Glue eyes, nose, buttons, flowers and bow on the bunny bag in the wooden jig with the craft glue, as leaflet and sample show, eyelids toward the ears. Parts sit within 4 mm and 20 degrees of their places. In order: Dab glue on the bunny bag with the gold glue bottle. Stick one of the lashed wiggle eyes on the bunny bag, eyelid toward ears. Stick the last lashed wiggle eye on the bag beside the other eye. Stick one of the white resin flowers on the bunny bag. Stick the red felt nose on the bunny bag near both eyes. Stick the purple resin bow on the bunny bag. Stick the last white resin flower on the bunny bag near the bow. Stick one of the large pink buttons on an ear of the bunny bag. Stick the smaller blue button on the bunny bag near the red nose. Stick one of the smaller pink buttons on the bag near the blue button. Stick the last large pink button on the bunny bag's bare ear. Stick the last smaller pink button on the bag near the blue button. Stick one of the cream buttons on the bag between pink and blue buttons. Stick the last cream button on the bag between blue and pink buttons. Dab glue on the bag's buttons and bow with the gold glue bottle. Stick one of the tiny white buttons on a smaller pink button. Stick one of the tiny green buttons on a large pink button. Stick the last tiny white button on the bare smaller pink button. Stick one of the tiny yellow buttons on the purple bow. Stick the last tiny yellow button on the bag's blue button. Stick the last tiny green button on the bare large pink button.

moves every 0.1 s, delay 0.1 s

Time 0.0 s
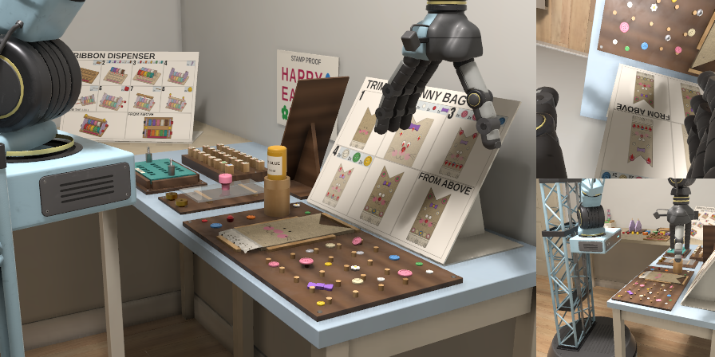C515 R572549517499600501434499575152t500408676i530590678m500590678r470590678e476421492

hold
B495500500
B483500500
B467500500
B454500500
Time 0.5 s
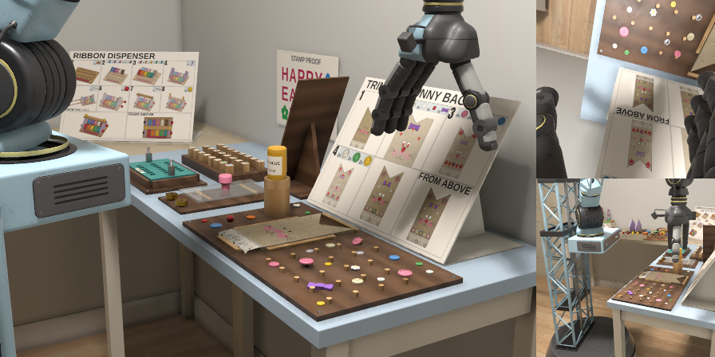C515 R567549512499600500434499575152t500408676i530590678m500590678r470590678e471421487

B446500500
B445500500
B449500500
B460500500
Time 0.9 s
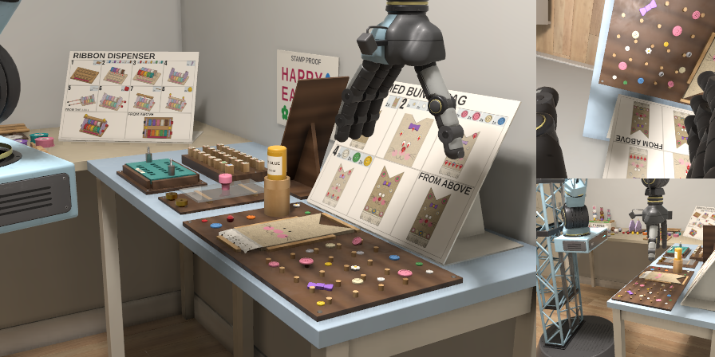C515 R550548497499600501434499575152t500408676i530590678m500590678r470590678e455421473

B475500500
hold
hold
hold
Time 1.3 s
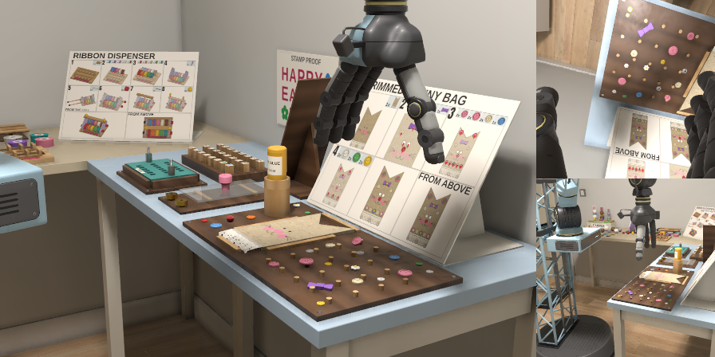C515 R546549493499600501434499575152t500408676i530590678m500590678r470590678e450421468

hold
hold
hold
hold
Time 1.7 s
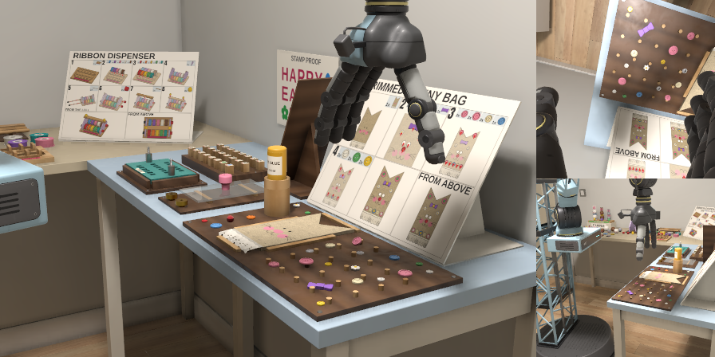C515 R546549493499600501434499575152t500408676i530590678m500590678r470590678e450421468

hold
Ri500504498r500504498
Ri500515493r500515493
Ri500524487r500524487
Ri500528483r500528483
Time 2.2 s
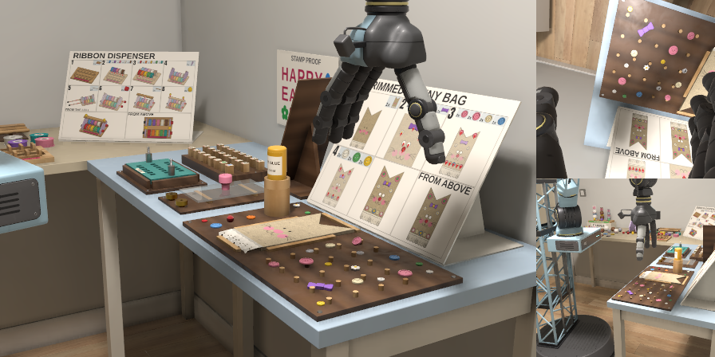C515 R546549493499600501434499575152t500408676i530603672m500590678r470603672e450421469

Ri500521485r500521485
hold
hold
Ri500502498r500502498
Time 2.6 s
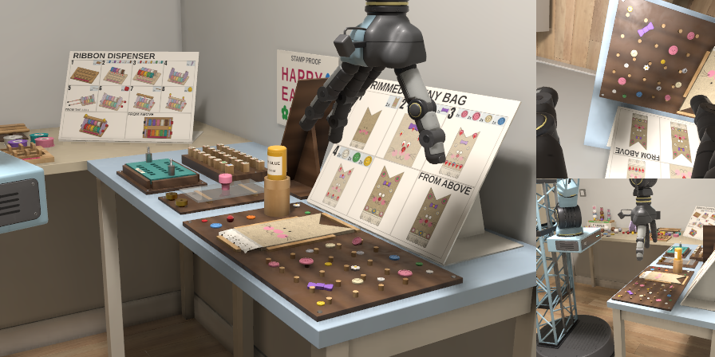C515 R546549493499600501434499575152t500407676i530624658m500590678r470624658e450421469

R499500501t500501500m500499500
R494499509499502501500t500504500m500496500
R488497520497504503500t500508500m500492500
R480496533495506506500t500510500m500491500
R475495540494508508500t500511499m500490499
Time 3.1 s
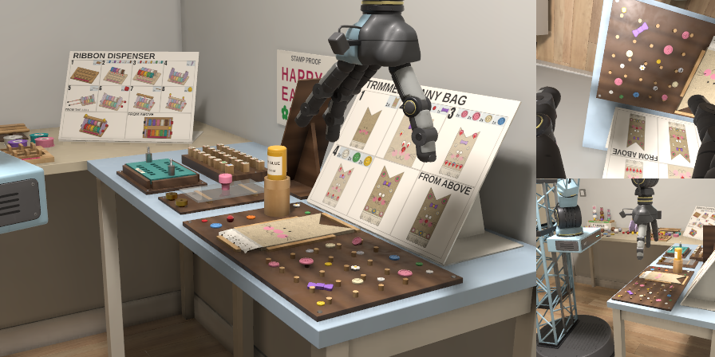C515 R542548499496600498437499577147t500413676i530624657m500584679r470624657e450420473

R473495544493509508500t500509499m500490499
R473495544493509509500t500508500m500490500
R476497538495507508500t500506500m500490500
R482498529497505506500t500506500m500489500
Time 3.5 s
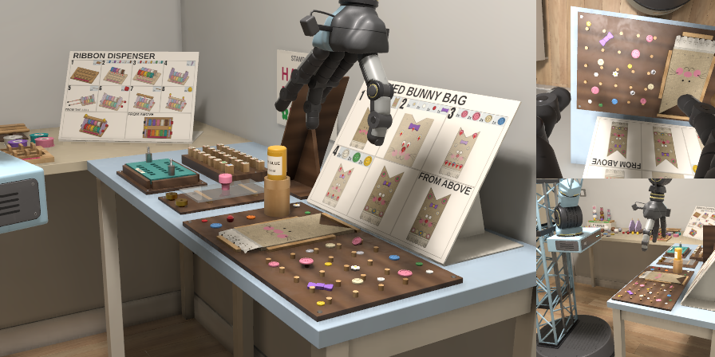C515 R531546517484598490447500585124t500424676i530625657m500571678r470625657e451421483

R490498516498503504500t500507500m500488500
R496499506t500508500m500488500
Rt500508500m500488500
Rt500508500m500489500
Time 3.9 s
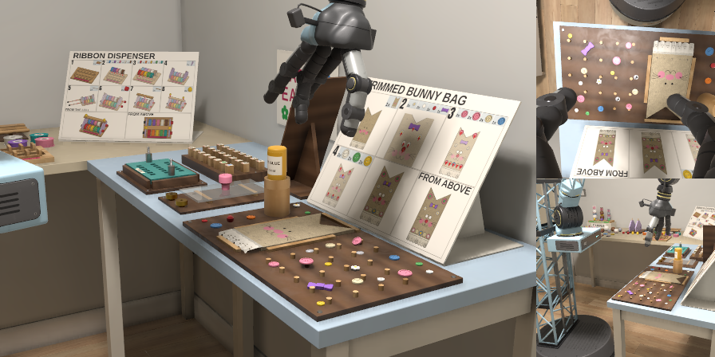C515 R527545522479597488450500587102t500432676i530625657m500557678r470625657e452422485

Rt500508499m500489496
Rt500509500m500489491
R500500500t500510500
Rt500510500m500495492
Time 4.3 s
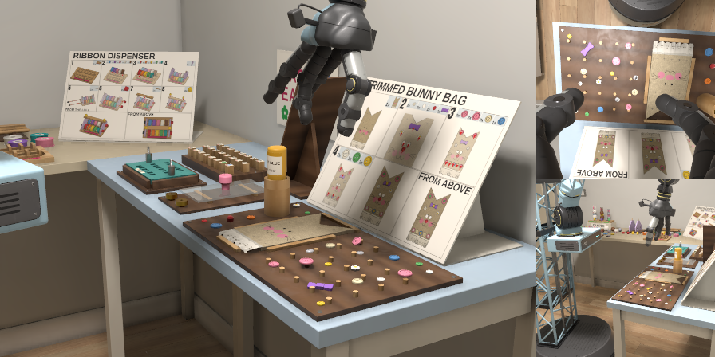C515 R527545522479597488450500587078t500441676i530625657m500542672r470625657e452422485

Rt500510499m500496494
Rt500509495
Rt500510490m500499498
Rt500508490
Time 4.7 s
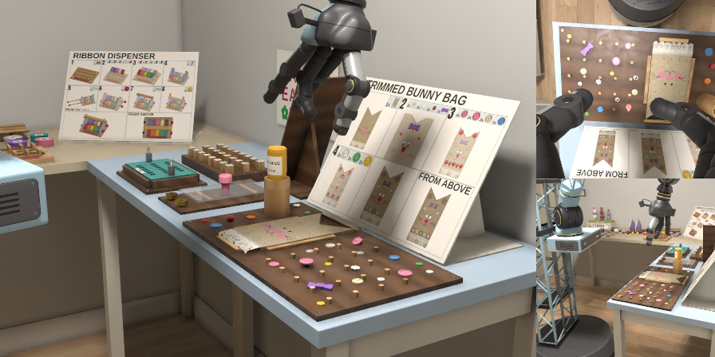C515 R527545522479597488450500587062t500452674i530625657m500537665r470625657e452422485

Rt500505492
Rt500503497m500499500
R498502508501501498500t500498503m500500499
R494506520503501496500t500501498m500500499
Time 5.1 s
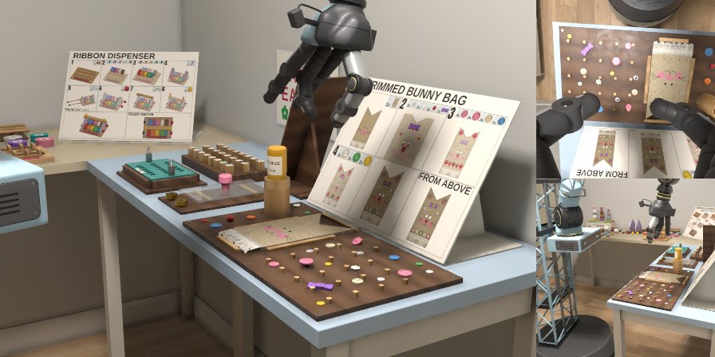C515 R527545523479597488450500587054t500460664i530625657m500537665r470625657e451421485

R489510533505500494500t500499500m500501501
R487513542507500492500t500501497m500501500
R485515547508500491500
R485515548508500491500t500501498
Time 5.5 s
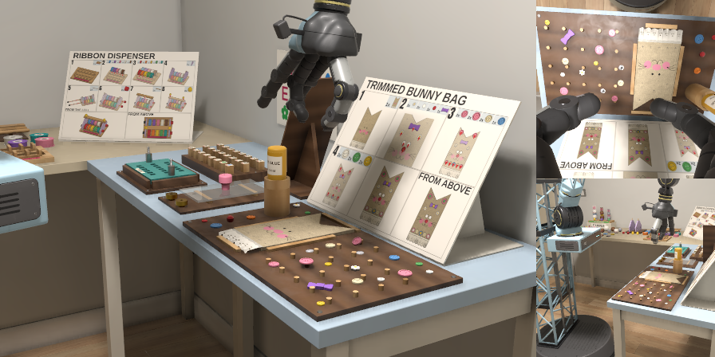C515 R523550537488599495451498587055t500460664i530625657m500538665r470625657e448420488

R485515548508500491500
R485515548508500491500
R484516547509500491500
R484516548509500491500
